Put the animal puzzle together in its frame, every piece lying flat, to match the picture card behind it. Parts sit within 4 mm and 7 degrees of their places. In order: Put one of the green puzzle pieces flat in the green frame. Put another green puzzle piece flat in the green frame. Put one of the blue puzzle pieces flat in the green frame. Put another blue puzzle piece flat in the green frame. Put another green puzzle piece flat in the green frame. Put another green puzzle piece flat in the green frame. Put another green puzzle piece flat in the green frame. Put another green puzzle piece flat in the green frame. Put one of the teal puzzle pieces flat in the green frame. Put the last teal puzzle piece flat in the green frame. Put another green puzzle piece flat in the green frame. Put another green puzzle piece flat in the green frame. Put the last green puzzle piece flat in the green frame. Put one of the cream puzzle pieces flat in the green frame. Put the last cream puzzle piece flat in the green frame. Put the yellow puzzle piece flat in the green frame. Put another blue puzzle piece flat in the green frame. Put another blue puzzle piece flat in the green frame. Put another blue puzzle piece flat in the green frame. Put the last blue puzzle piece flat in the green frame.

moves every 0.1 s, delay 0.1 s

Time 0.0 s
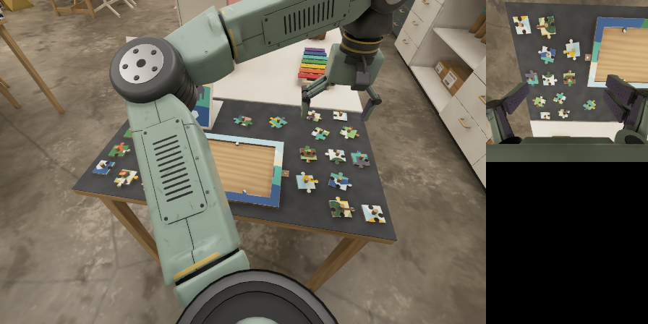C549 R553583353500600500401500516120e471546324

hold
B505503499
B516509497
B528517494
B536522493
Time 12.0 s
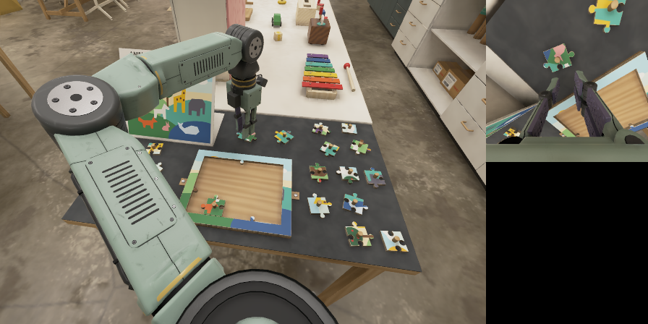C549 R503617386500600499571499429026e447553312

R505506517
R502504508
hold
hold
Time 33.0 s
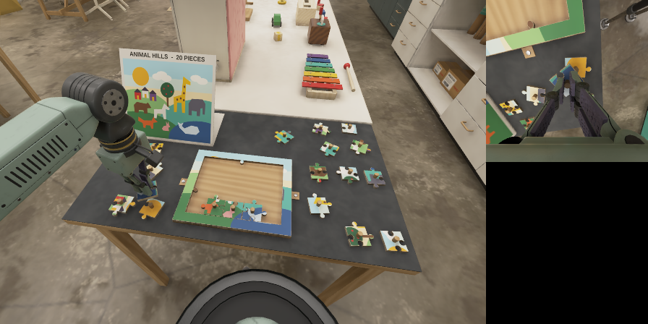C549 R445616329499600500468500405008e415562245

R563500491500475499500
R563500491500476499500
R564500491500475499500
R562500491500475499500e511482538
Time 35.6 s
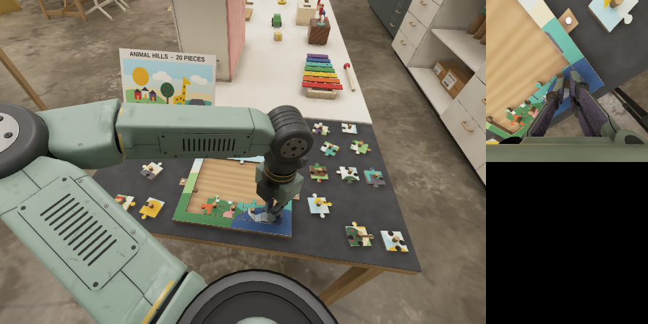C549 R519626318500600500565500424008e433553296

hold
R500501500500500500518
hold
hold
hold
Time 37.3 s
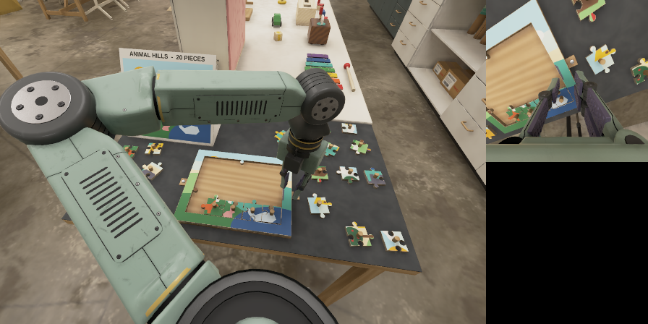C549 R534616331500600499585500448026e446549310

R545504541501473500500
R537506534501478500500
R527506525501484499500
R514505514501491499500
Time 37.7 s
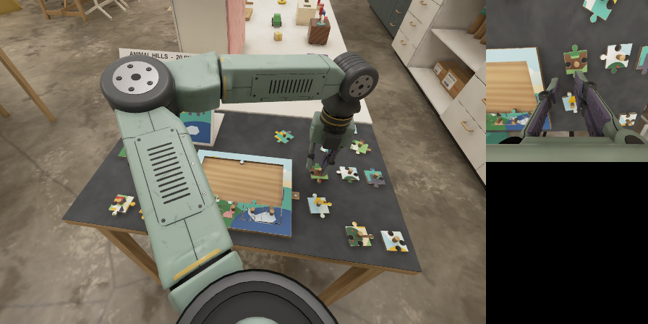C549 R553618348499600499599501484026e466552325

R506503507501495500500
R502502502
R501501500501500499500
R500500500
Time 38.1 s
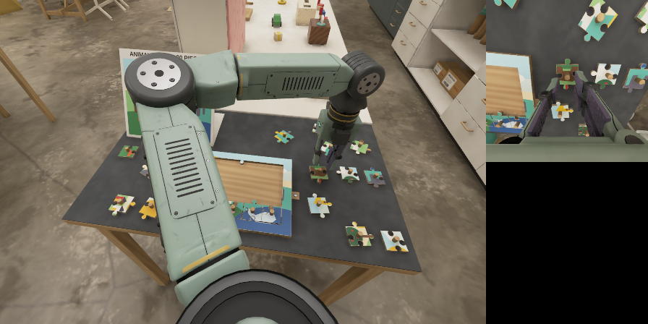C549 R557619352499600499600501493026e471552327

hold
hold
R499506500
R499512500
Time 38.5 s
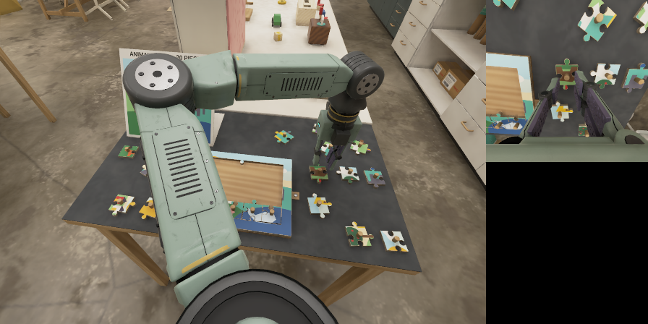C549 R557619352500600500600500493026e470552327

R499516500
R500517500
R500514500
R500508500500500500474
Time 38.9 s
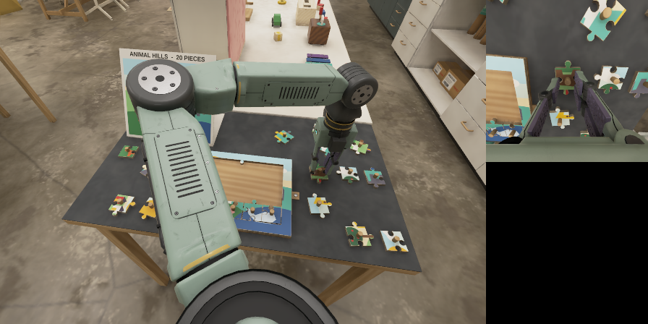C549 R557626352500600500600500493026e470555328

R500504500
R500501500
hold
hold
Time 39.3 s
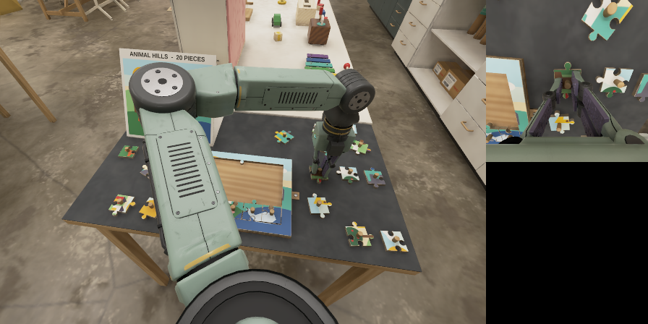C549 R557628352500600500600500493012e470556328

hold
R500499500
R500494500
R500488500
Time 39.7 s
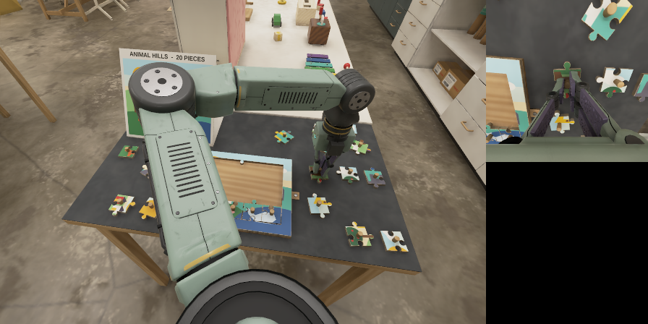C549 R557628352500600500600500493008e470556328

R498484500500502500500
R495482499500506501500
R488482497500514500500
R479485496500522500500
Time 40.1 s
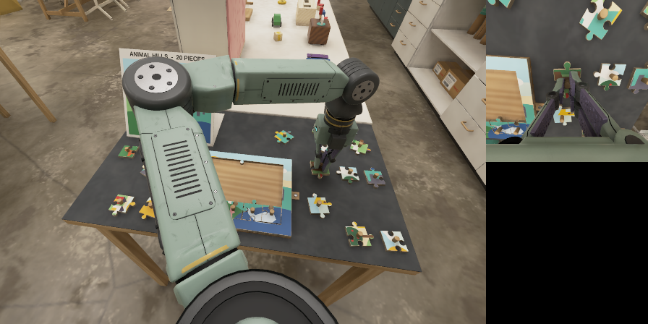C549 R556621352500600500599500489008e469553326

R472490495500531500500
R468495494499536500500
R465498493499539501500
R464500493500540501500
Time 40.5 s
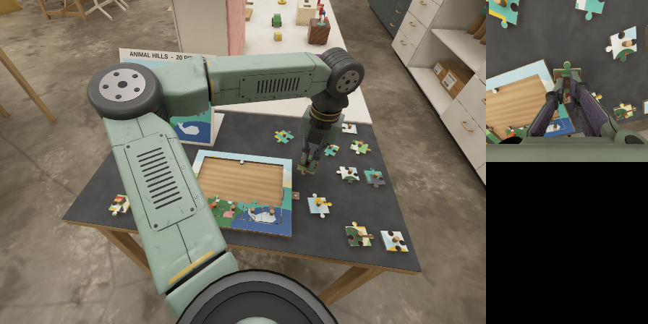C549 R542616350501600500581500441009e455555319

R464501493500541500500e470517482
R464501493499541500500e471518481
R464500493500541501500e472515479
R465500493500540501500
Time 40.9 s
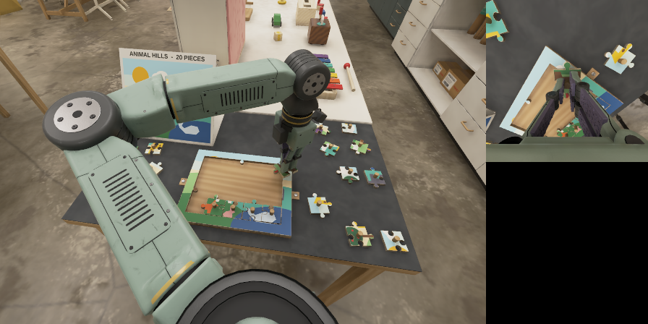C549 R528616347501600500539500408008e444561313

R465500493499539501500
R465500493499540500500
R464500493500541500500
R465500494500540501500e479498470
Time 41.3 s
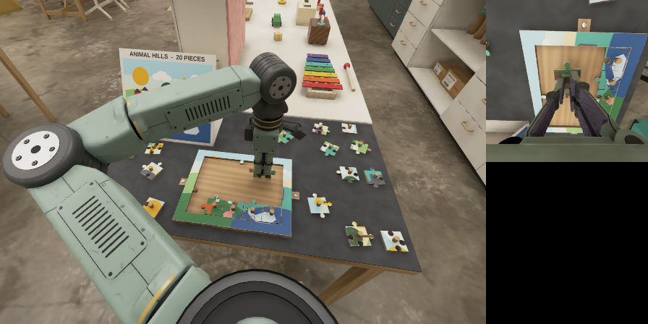C549 R511616343501600500472500404008e431569299

R464500493500540501500e481496469
R465500493500540501500e482507471
R464500493500541500500e483501467
R465501493499540500500e486494467
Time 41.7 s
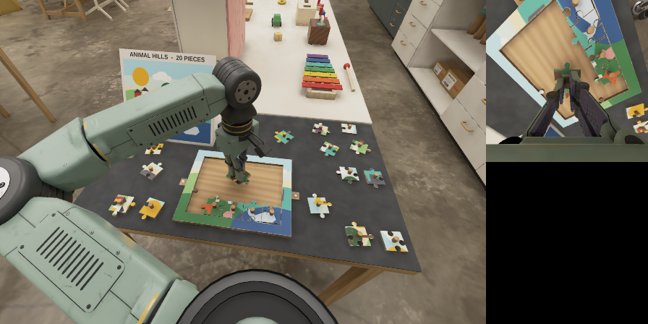C549 R497616341500600501426500432008e424570289

R465501493500540501500e488502470
R465502493500539501500e490498470
R471505495500533500500e492496473
R476507496500527500500e494505480
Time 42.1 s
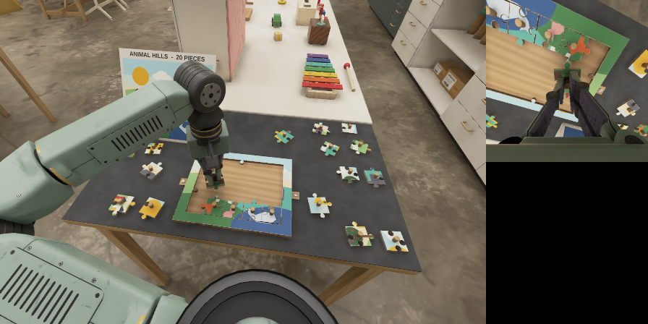C549 R481617338500600500401500486008e418568274

R485509497500518501500
R493511498500509501500
R498511499500504500500
R499509500500501500500
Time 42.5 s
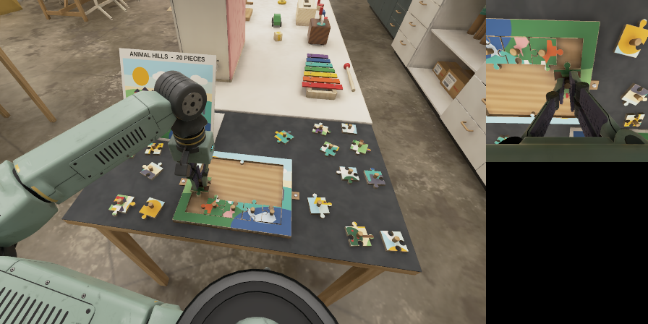C549 R474621337500600500401500514008e416571268

R500505500
hold
hold
hold
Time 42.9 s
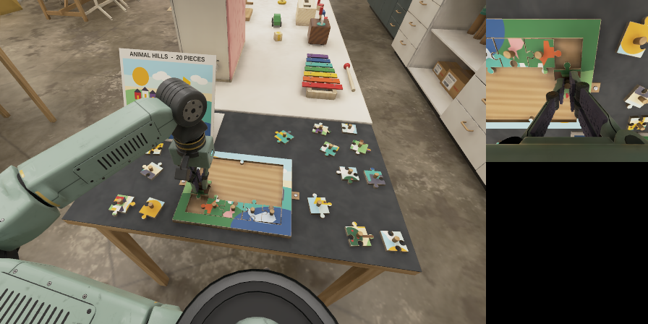C549 R474623337500600500401500515008e416573268

hold
R500501501500502500500
R500502501500503500500
R500504500
R500506500
R500506500
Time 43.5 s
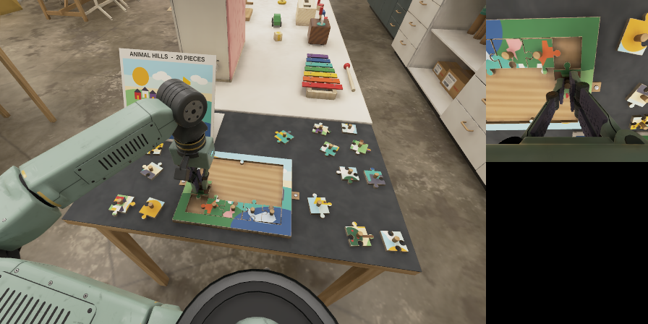C549 R474625337500600500402500518008e416574268

R500505500
R500503500
hold
hold
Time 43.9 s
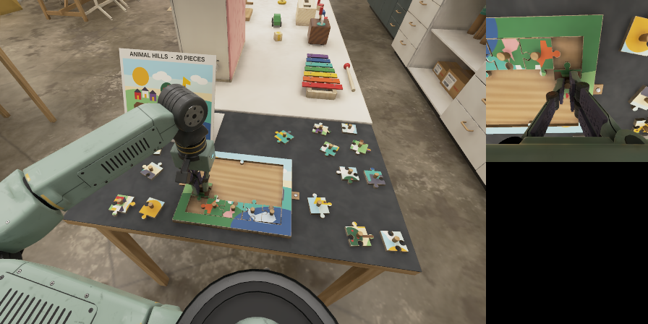C549 R474626337500600500402500518008e416574268

R500500500500500500518
hold
hold
hold
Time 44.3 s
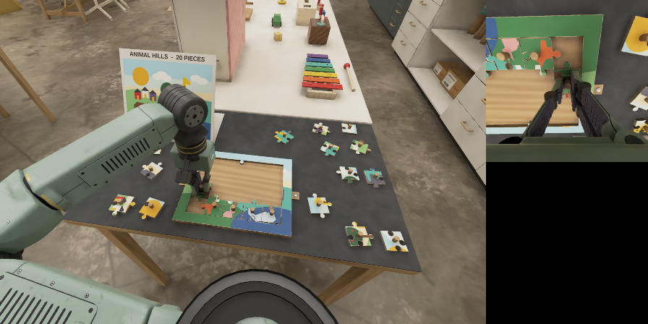C549 R474626337500600500402500518016e416574268

hold
hold
R500499500
R500494500
R500489500
